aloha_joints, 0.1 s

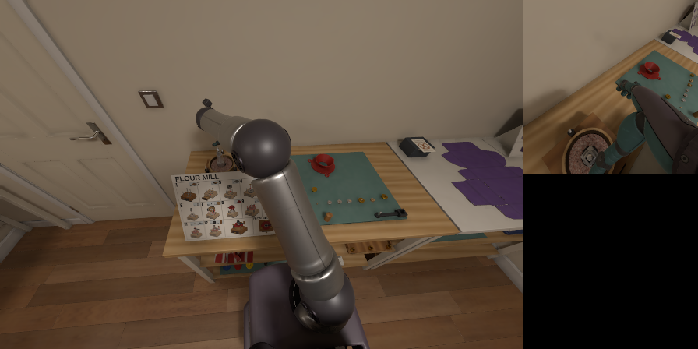R joints -35 40 -8 70 -34 58 121, 660 239 244, 32 25 -91, 39 -91 -12, 96, tips 15 -33 110, 21 126 111, 4 125 114, -12 125 111, -29 118 92. Torso joints 726. Base. Camera 20 150 758, 65 -5 -76, -8 -100 0
[-0.617, 0.697, -0.134, 1.222, -0.589, 1.017, 2.114, 1.00, 0.015, -0.033, 0.110, 0.021, 0.126, 0.111, 0.004, 0.125, 0.114, -0.012, 0.125, 0.111, -0.029, 0.118, 0.092, 0.726, 0.000, 0.000, 0.000]

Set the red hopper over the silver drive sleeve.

[-0.545, 0.664, -0.139, 1.319, -0.606, 0.913, 2.018, 1.00, 0.015, -0.022, 0.118, 0.021, 0.117, 0.118, 0.004, 0.119, 0.118, -0.012, 0.119, 0.115, -0.028, 0.115, 0.095, 0.726, 0.000, 0.000, 0.000]
